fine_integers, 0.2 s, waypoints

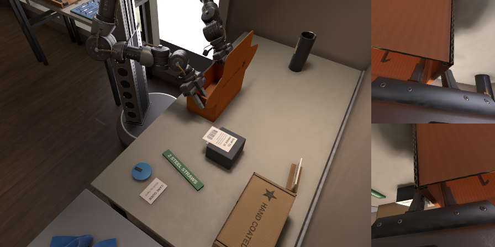R 392 -416 90, 56 -24 -79, 39 92 0, 34. L 493 -175 90, 56 -24 -80, 40 92 0, 34. Base. Camera 463 -1210 884, -12 64 -76, 98 20 1
39161,-41638,8955,4945,24427,-1653,3401,49251,-17481,9018,5029,24478,-1741,3399,0,0,0

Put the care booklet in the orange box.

37023,-40911,12070,4016,23883,-1470,3401,47635,-16648,11719,5555,23799,-2124,3399,-2,0,2
